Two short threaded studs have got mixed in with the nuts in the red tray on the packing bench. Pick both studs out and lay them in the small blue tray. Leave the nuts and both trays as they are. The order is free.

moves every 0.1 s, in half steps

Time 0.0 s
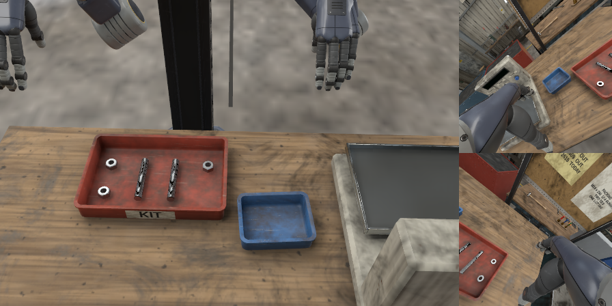C548 R421611404500600500498500400096t515488623i521606624m504606625r487607622l472604602e448624458 L551627425500600500502500600096t515512623i521394624m504394625r487393622l472396602e576641483

R497500503 L497498503
Lm500502500
Li498500500m500519499r500511501l500502501
R499498502 Li496500500m500544485r500542494l502524507
L499498502i495500500m501555462r502563467l506554496
Lm502540457r503550448l507561468
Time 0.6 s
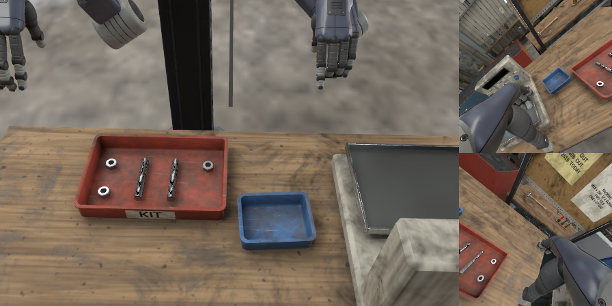C548 R421611404500600500498500400096t515488623i521606624m504606625r487607622l472604602e448624458 L551627425500600500502500600080t515512623i517394624m504440609r488438613l474424609e576641483

Li498500500m502517470l505538455
Lm501504488l501511465
Lm500501494l500500486
Lt500499500i500501500m500500495r500499495l500498494
L485504499500506500500t500491501i500509501e501500503
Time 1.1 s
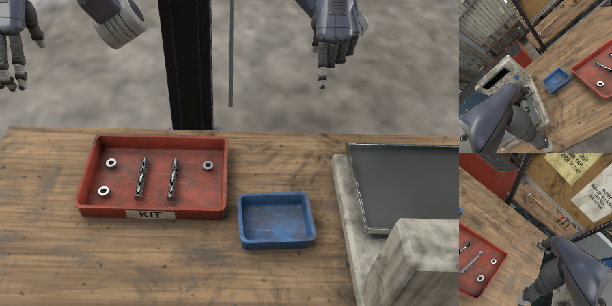C548 R421611404500600500498500400096t515488623i521606624m504606625r487607622l472604602e448624458 L551627425500600500502500600071t515512623i515395624m506457576r490460569l478462562e576641483

L468512495500514500500t500487501i500512501e504498506
R497500503 L450520491500522500500t500486499i500515495e508496507
L435526486498530499500t500488494i500514489e511492506
L427528483498536499500t500487486i500514483e509490503
L424530482499536502500t501489485i501511488e494498492
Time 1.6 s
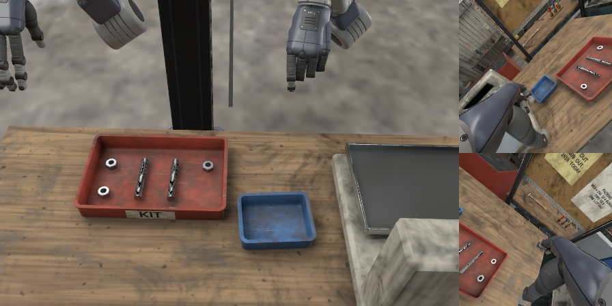C548 R421611404500600500498500400096t515488623i521606624m504606625r487607622l472604602e448624458 L537633421501600500526500597038t515490618i516419614m506456574r490460566l479461560e578640485

L422532481499536502500t501489489i501510494e479510480
L421532483500538500500t501490495i501506499e472514476
L423532484500538500500t500495498i501502499m500500499r500500499l500500499e471512475
L424532482499536502500t500497499i500503500m500500499r500501500l500501500e471510475
L424532482499536502500i500503500m500500501
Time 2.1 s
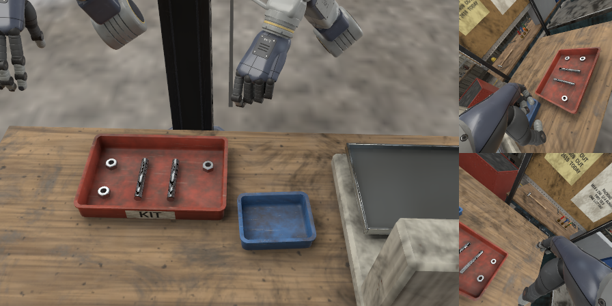C548 R421611404500600500498500400096t515488623i521606624m504606625r487607622l472604602e448624458 L516643416500600501558499582021t516478607i517429607m506456574r490460566l478461559e572642478

L423532484498536499500t500499500m500500501
L423530484498536499500t500499500r500499500l501500500
L423530484499536502500t501494498i501507498m500500498r500499498l501499498e455508470
L426532483499536502500t501498500i500501500m500500499r500499500l500499500
L426532483497538501500t500497499i500503499r500500499l500500499
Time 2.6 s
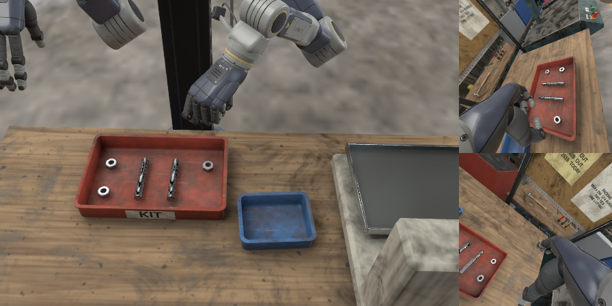C548 R421611404500600500498500400096t515488623i521606624m504606625r487607622l472604602e448624458 L495652410500600501583499556013t517474606i518435607m506457573r490460565l479461559e561644470

L424532482497538501500t500501501i500497501m500500501r500500501l500500501
L424532482500536500500i500497501
L426530483500536500500
L424530482499536502500
L423532484497536501500
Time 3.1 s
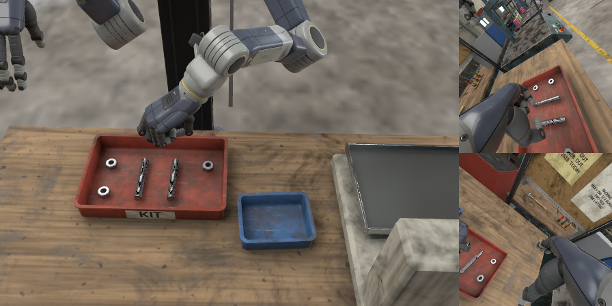C548 R421611404500600500498500400096t515488623i521606624m504606625r487607622l472604602e448624458 L474661404500600501597500523015t517474606i517431608m506457574r490460566l479461560e546640460

L425534484497536501500
L437544487500530500500
L451556489500522500500
L470554494497514501500e468500495
L488542498497508501500
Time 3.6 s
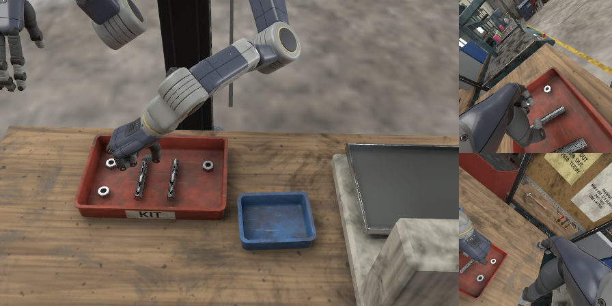C548 R421611404500600500498500400096t515488623i521606624m504606625r487607622l472604602e448624458 L458675400500600500600500498016t517474606i517431608m506457574r490460566l479461560e532638455

L499524502
L501508504
hold
L499498502
hold
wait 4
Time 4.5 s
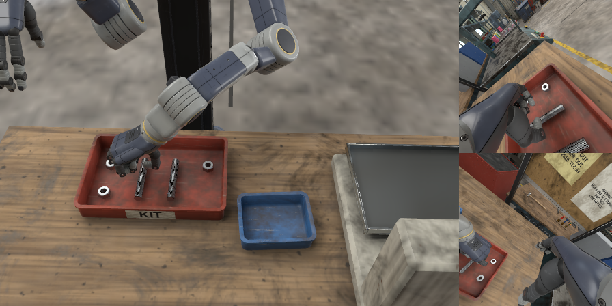C548 R421611404500600500498500400096t515488623i521606624m504606625r487607622l472604602e448624458 L458678400500600500600500497016t517474606i517431608m506457574r490460566l479461560e531639456

L501496504
hold
hold
L501502503
L501522503
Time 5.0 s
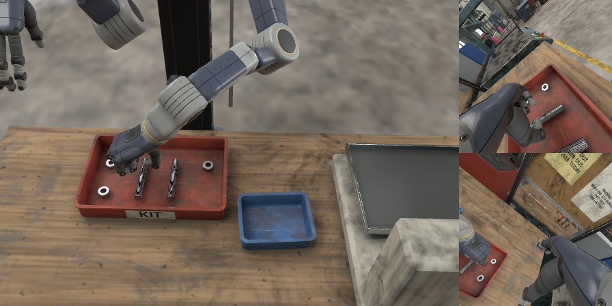C548 R421611404500600500498500400096t515488623i521606624m504606625r487607622l472604602e448624458 L458678401500600500600500497016t517474606i517431608m506457574r490460566l479461560e531639456

L504542501
L504548501
L502544501t500496500i500504500
L502532501t500495500i500505500
L502522501i500505500
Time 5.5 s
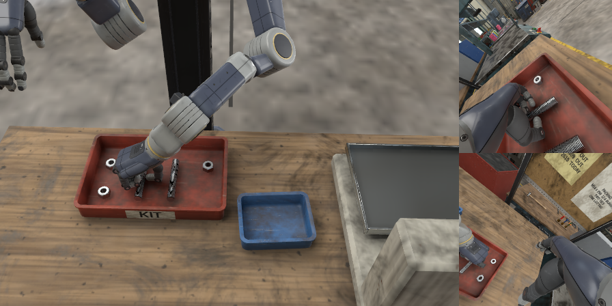C548 R421611404500600500498500400096t515488623i521606624m504606625r487607622l472604602e448624458 L458689400500600500600500496011t517471606i517434608m506457574r490460566l479461560e530643458

L501510503i500505500
Lt500503500i501504500
Lt500504500i500504500
Li500504500
Li500504501
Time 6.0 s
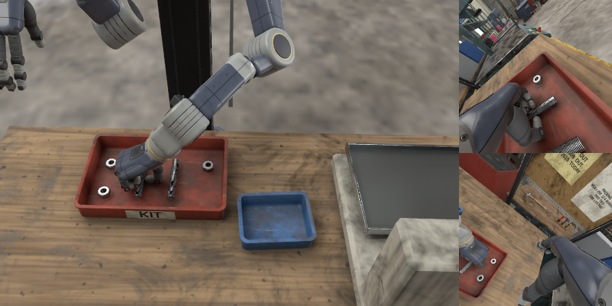C548 R421611404500600500498500400096t515488623i521606624m504606625r487607622l472604602e448624458 L458690400499600500600501497009t517473606i518441607m506457574r490460566l479461560e529643458

Li500504501
Li500501501
Lt500498500i500501500r500500499l500500499
Lt501494498i501503498m500500497r500500497l500500497
Lt501492498i501506497
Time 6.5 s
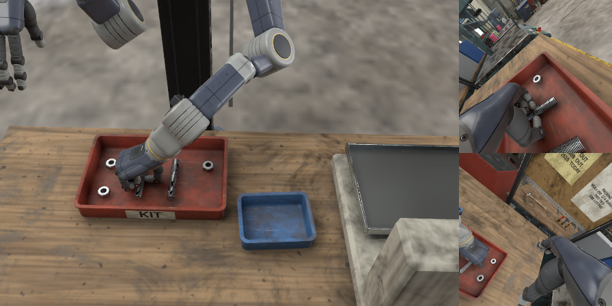C548 R421611404500600500498500400096t515488623i521606624m504606625r487607622l472604602e448624458 L458690400499600500600501497006t517470605i519442606m506457572r490460564l479461558e529643458

Lm500500497r500500497l501500497
Lt500494498i501507498m500500497r500500497l501499498
Lm500500497l501499498
Lm500500497r500500497l500500498
Lm500500497l500500498
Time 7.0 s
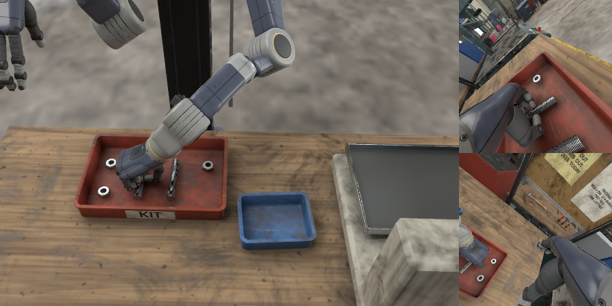C548 R421611404500600500498500400096t515488623i521606624m504606625r487607622l472604602e448624458 L458690400499600500600501497003t518467606i519442607m506456568r491460560l479460554e530643458

Lm500500497r500500497l500500498
hold
L503504503m500500497r499499498l500499498
L501498503
L501488503501498498500
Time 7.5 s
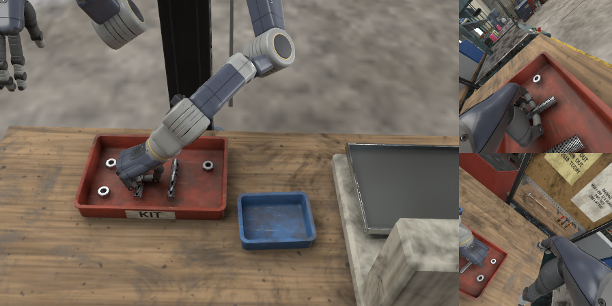C548 R421611404500600500498500400096t515488623i521606624m504606625r487607622l472604602e448624458 L459690400500600500600500497004t518467606i518442608m506456563r490459557l478459552e530643458

L501470503500496500500m500499499r500499499l500499499
L501448503500492500500
L504424501500486500500i502509496r500499499e519476488
L511412500500482500500e525472488
L536420487499476504500e534480495
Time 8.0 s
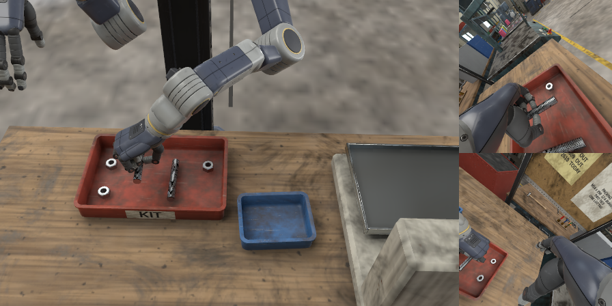C548 R421611404500600500498500400096t515488623i521606624m504606625r487607622l472604602e448624458 L461672399500600500600500509004t518467607i520442608m506455563r490458556l478458551e534639456

L564440474500472506500
L584468466499472508500
L592490462499474510500
L594500461497474509500
L593500463497474508500
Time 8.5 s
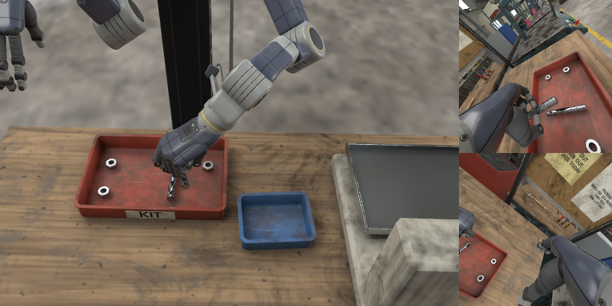C548 R421611404500600500498500400096t515488623i521606624m504606625r487607622l472604602e448624458 L485667389491600497593509535004t518468607i520442608m506455563r490458556l478458551e547641461

L592500462497474508500e538504518
L592500462495474507500e536502517
L593500463495474507500e530502517
L593500463495474507500e524500515
L592504462494474506500e521500514
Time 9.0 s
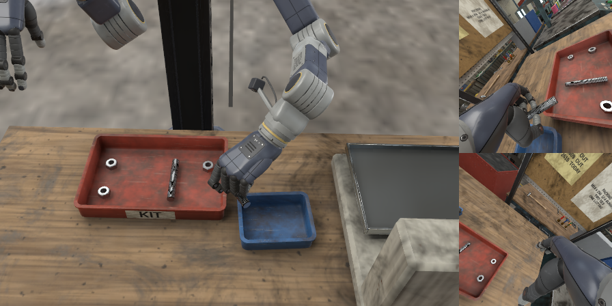C548 R421611404500600500498500400096t515488623i521606624m504606625r487607622l472604602e448624458 L511667377486598490581517557004t518468607i520442608m506455563r490458556l478458551e557642466

L588508465494474506500
L571522472494476504500
L549536481497480503500
L527536490497486501500
L509528499498490499500
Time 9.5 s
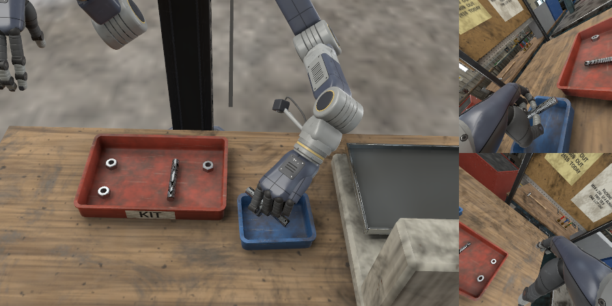C548 R421611404500600500498500400096t515488623i521606624m504606625r487607622l472604602e448624458 L526676371484597484568522570004t518468607i520442608m506455563r490458556l478458551e559645470

L499514502
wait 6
L497496503
hold
L497498503
hold
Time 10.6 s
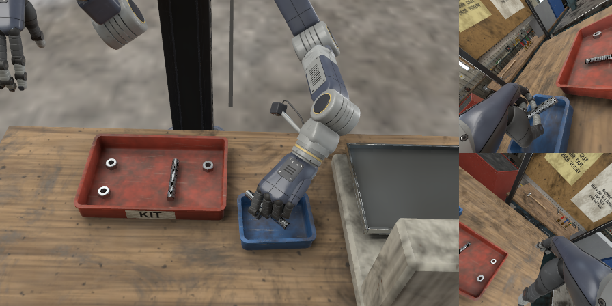C548 R421611404500600500498500400096t515488623i521606624m504606625r487607622l472604602e448624458 L525677371485598484567522571004t518468607i520442608m506455563r490458556l478458551e559647471

hold
L499508502497500501500
L499520502
L499526504499500502500
L497528503499502502500
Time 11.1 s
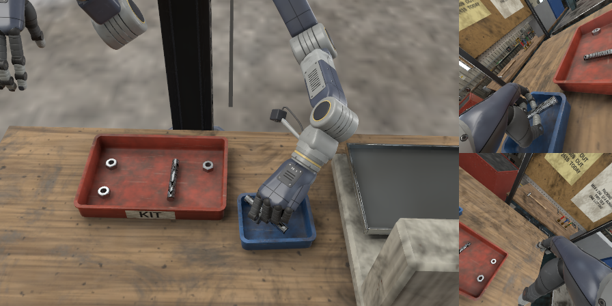C548 R421611404500600500498500400096t515488623i521606624m504606625r487607622l472604602e448624458 L525682371483597483567524570004t518468607i520442608m506455563r490458556l478458551e558648472

L492530504500508500500
L489528502500514500500
L489520502498512499500
L493512502498508499500
L497506503
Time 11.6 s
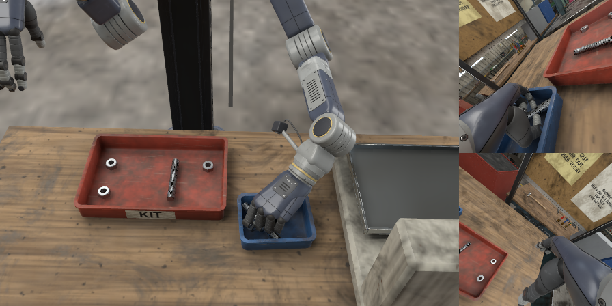C548 R421611404500600500498500400096t515488623i521606624m504606625r487607622l472604602e448624458 L523689370482597484573524564004t518468607i520442608m506455563r490458556l478458551e555648470

hold
hold
hold
Lt500498499i500504498
Lt499500500i500501500
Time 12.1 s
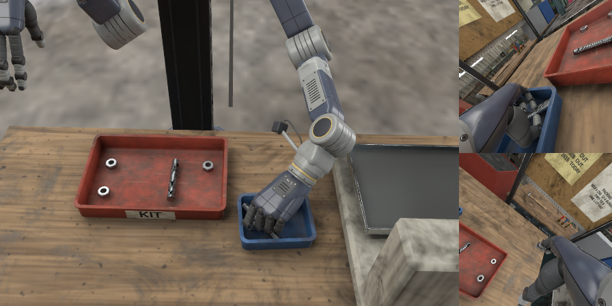C548 R421611404500600500498500400096t515488623i521606624m504606625r487607622l472604602e448624458 L523689371482597484573524564005t518468607i519441608m506455563r490458556l478458551e555649470

Lt500502500i500499500
Lt500503500i500498500
Lt500504500i500496499
Lt500504501
Lt500504501
Lt500503499i500499500
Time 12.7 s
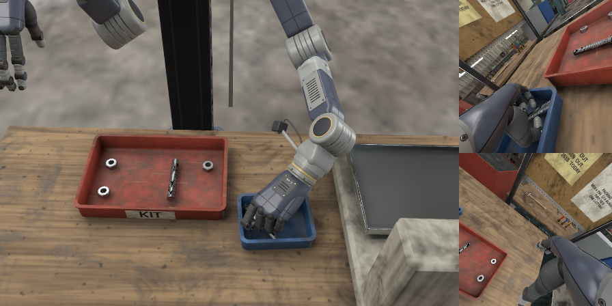C548 R421611404500600500498500400096t515488623i521606624m504606625r487607622l472604602e448624458 L523688371482597484573524563012t517472608i519437608m506455563r490458556l478458551e555648470

L499496502
L499486502
L499472504500500500500
L499460504t500498500i499498500m500501504r500501502l500501501
L499446502500504500500t500497500m500501506r500502506l501502505e515476488
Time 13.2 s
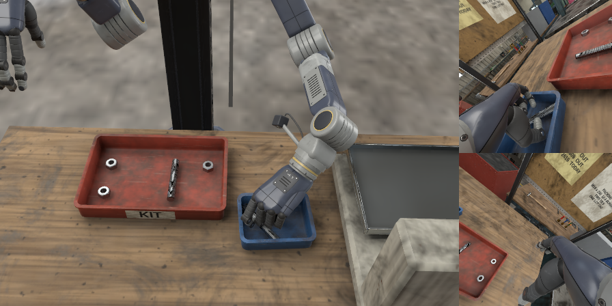C548 R421611404500600500498500400096t515488623i521606624m504606625r487607622l472604602e448624458 L523683371482597484573524564013t517474606i519436608m506456564r490458556l478458551e556647470

L499432502500508500500i499499500m500500507l500502504
L486430510501514498500t500502500i499496500m500500506l501502504
L460436524503524497500m500500505r500500502l501502503
L436454539505530493500r500500502
L422480547506530489500m500500502r500500502l500500502
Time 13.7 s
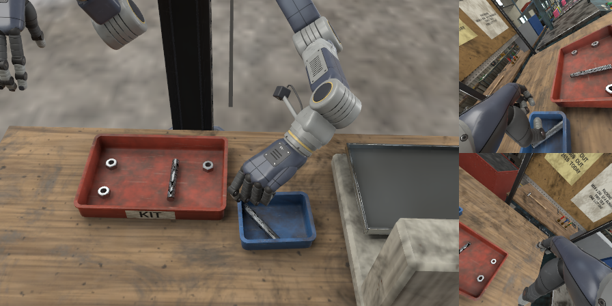C548 R421611404500600500498500400096t515488623i521606624m504606625r487607622l472604602e448624458 L516667375483598489584520550015t517474606i518431608m506457573r490460563l479462557e557641465

L415496551506530489500r500500502
L414500553506532489500r500500502e478492484
L414502553506532489500l500499501
L416500553504530489500
L416502553502530488500
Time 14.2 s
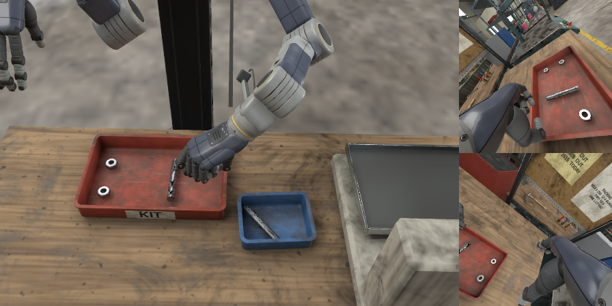C548 R421611404500600500498500400096t515488623i521606624m504606625r487607622l472604602e448624458 L493667389492600498597508524016t517474606i518431608m506457574r490460566l478461559e551640462

L416506551502530488500
L427516545503528491500
L448532533502524494500
L469538521501518496500
L488534511501512498500
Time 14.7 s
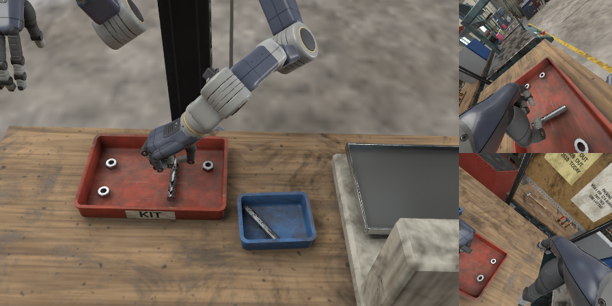C548 R421611404500600500498500400096t515488623i521606624m504606625r487607622l472604602e448624458 L476674399500600500600500500016t517474606i518431608m506457574r490460566l478461559e542640459

L496522505
hold
L499500502
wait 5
L501498503
hold
L501500503
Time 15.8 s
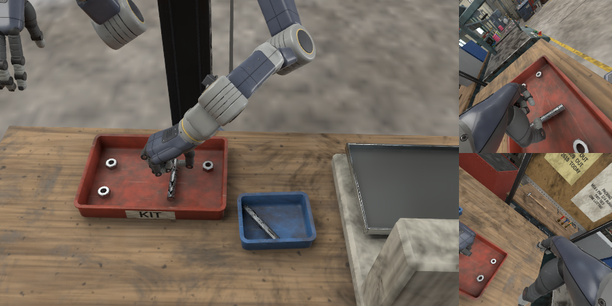C548 R421611404500600500498500400096t515488623i521606624m504606625r487607622l472604602e448624458 L476677400500600500600500497016t517474606i518431608m506457574r490460566l478461559e541641459

hold
hold
L502522501e502500501
L502544501
L502548501
L501544503497502501500t500496500i500504500
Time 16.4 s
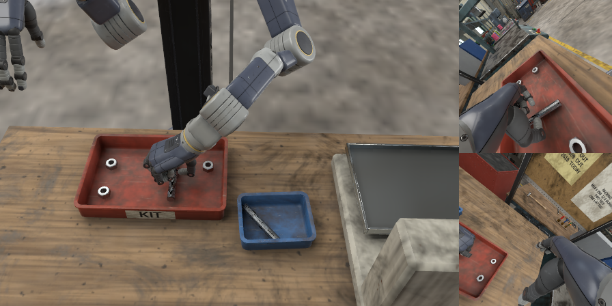C548 R421611404500600500498500400096t515488623i521606624m504606625r487607622l472604602e448624458 L476685399500600501600500497016t517474606i518431608m506457574r490460566l478461559e541643460

L501532503t500495500i500505500
L501520503i500505500
L499508502i500505500
L499502502t500499500i501505500
Lt500499500i501505500
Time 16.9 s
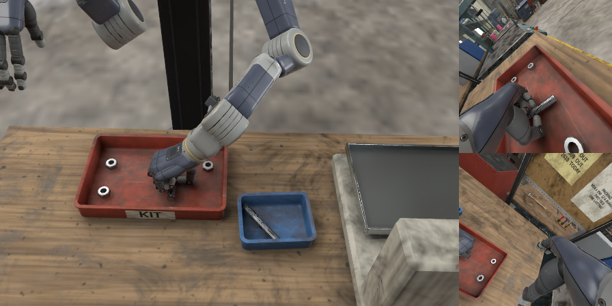C548 R421611404500600500498500400096t515488623i521606624m504606625r487607622l472604602e448624458 L476690399500600499600500497007t517469606i518439608m506457574r490460566l478461559e541645461

Lt500497500i500505500
Lt500501500i500501500
Lt500498498i500502498m500500499r500500499
Lt501494497i501505497m500500497r500500497l501500497
Lt501492497i501506497
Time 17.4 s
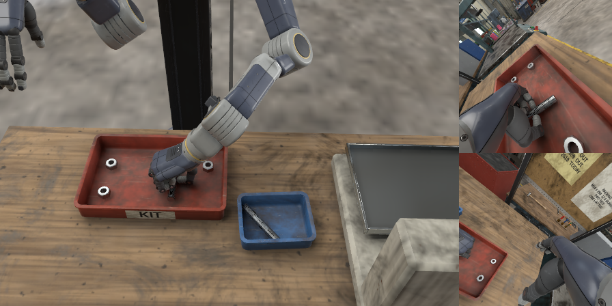C548 R421611404500600500498500400096t515488623i521606624m504606625r487607622l472604602e448624458 L476690399500600500600500497005t518468606i518441607m506456573r490460564l479461558e541645461

Lt501494497m500500497r500500497
Lt500493497i501507497m500500497r500500497l500500498
Lm500500497l500500498
L499492502m500500497r500500497l500499498
L499482502
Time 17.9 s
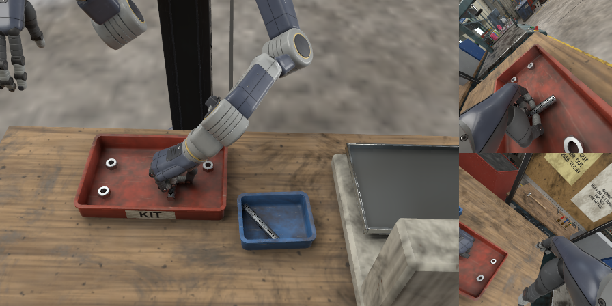C548 R421611404500600500498500400096t515488623i521606624m504606625r487607622l472604602e448624458 L477690399500600500600500497003t517467606i518441607m507456568r490460560l479460554e541645461

L499464502500496500500t501494497i501508497m500500497r500499497l500499498
L501446503500490500500
L504424501500484500500m500500497l500499498
L514412496499480502500e522474491
L538424483499476508500m500499498r500499499e532480499
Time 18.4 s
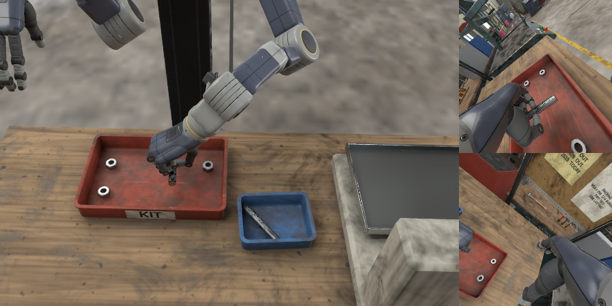C548 R421611404500600500498500400096t515488623i521606624m504606625r487607622l472604602e448624458 L478673399499600499600501508003t518467606i518441608m507456564r490459557l478459552e545642460

L564450469500470513500e537494511
L581474461497468516500e538508519
L589492457496470518500r499499499l500500499e536514525
L592500456494470517500e531514526
L592502456492468516500
